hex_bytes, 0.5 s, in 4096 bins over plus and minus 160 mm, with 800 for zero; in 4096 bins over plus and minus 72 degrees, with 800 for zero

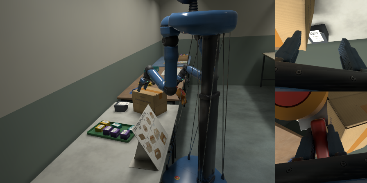R 324 607 1974, -53 85 8, -53 -26 -81, 26. L 2 568 1841, -34 88 33, -69 0 -72, 75. Base. Camera 850, -2 30 95, 100 7 0

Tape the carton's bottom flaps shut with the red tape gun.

89E3BA91796D882B69DE880080080080080080033C800800800
